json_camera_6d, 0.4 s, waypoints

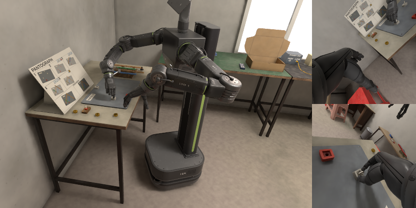R -280 -54 1329, -6 85 52, 36 50 -78, 8, tips 12 25 104, 13 54 105, 6 37 61, -8 34 55, -18 34 49. L -88 7 949, -6 85 52, 97 18 -18, 81, tips 13 10 103, 18 -89 104, 3 -90 105, -11 -90 102, -24 -88 86. Base. Camera 699, 6 -85 -52
{"right": {"position": [-0.280, -0.054, 1.329], "rotation": [0.929, -0.144, 0.340, 0.365, 0.503, -0.783], "gripper": 0.008, "thumb": [0.012, 0.025, 0.104], "index": [0.013, 0.054, 0.105], "middle": [0.006, 0.037, 0.061], "ring": [-0.008, 0.034, 0.055], "little": [-0.018, 0.034, 0.049]}, "left": {"position": [-0.088, 0.007, 0.949], "rotation": [0.243, -0.495, 0.834, 0.968, 0.176, -0.178], "gripper": 0.081, "thumb": [0.013, 0.010, 0.103], "index": [0.018, -0.089, 0.104], "middle": [0.003, -0.090, 0.105], "ring": [-0.011, -0.090, 0.102], "little": [-0.024, -0.088, 0.086]}, "base": [0.000, 0.000, 0.000]}

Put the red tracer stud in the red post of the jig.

{"right": {"position": [-0.279, -0.070, 1.319], "rotation": [0.944, -0.123, 0.305, 0.324, 0.510, -0.797], "gripper": 0.008, "thumb": [0.012, 0.024, 0.104], "index": [0.012, 0.054, 0.105], "middle": [0.006, 0.037, 0.062], "ring": [-0.008, 0.034, 0.055], "little": [-0.018, 0.033, 0.050]}, "left": {"position": [-0.088, 0.007, 0.949], "rotation": [0.243, -0.495, 0.834, 0.968, 0.176, -0.178], "gripper": 0.081, "thumb": [0.013, 0.010, 0.103], "index": [0.018, -0.089, 0.104], "middle": [0.003, -0.090, 0.105], "ring": [-0.011, -0.090, 0.102], "little": [-0.024, -0.088, 0.086]}, "base": [0.000, 0.000, 0.000]}
